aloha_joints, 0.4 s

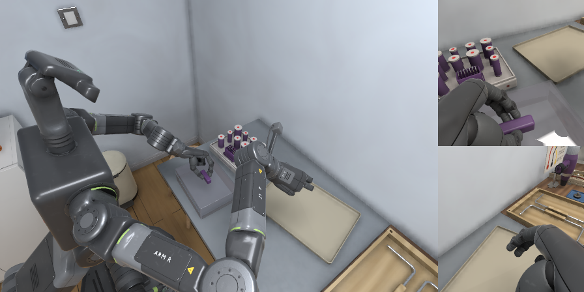R joints 121 66 -104 112 54 -81 131, 579 -360 220, 54 25 -80, 35 -93 -5, 69, tips 15 5 124, 24 89 126, 6 89 126, -10 41 66, -22 39 59. L joints 65 14 -68 124 27 -90 95, 409 -106 95, -2 -50 -86, -100 5 0, 13, tips 15 -34 123, 24 -62 125, 6 -62 124, -10 -41 58, -21 -40 52. Torso joints 189. Base. Camera 118 -588 823, 42 56 -71, 80 -59 0
[1.130, 0.245, -1.190, 2.159, 0.475, -1.570, 1.663, 0.14, 0.015, -0.034, 0.123, 0.024, -0.062, 0.125, 0.006, -0.062, 0.124, -0.010, -0.041, 0.058, -0.021, -0.040, 0.052, 2.116, 1.147, -1.813, 1.953, 0.948, -1.408, 2.287, 0.72, 0.015, 0.005, 0.124, 0.024, 0.089, 0.126, 0.006, 0.089, 0.126, -0.010, 0.041, 0.066, -0.022, 0.039, 0.059, 0.189, 0.000, 0.000, 0.000]

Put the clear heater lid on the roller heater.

[1.283, 0.214, -1.052, 2.110, 0.664, -1.655, 1.624, 0.00, 0.017, -0.050, 0.118, 0.022, -0.052, 0.122, 0.006, -0.055, 0.122, -0.011, -0.043, 0.056, -0.021, -0.042, 0.051, 2.119, 1.147, -1.811, 1.954, 0.950, -1.410, 2.286, 0.72, 0.015, 0.004, 0.124, 0.024, 0.089, 0.126, 0.006, 0.089, 0.126, -0.010, 0.040, 0.066, -0.021, 0.039, 0.059, 0.189, 0.000, 0.000, 0.000]
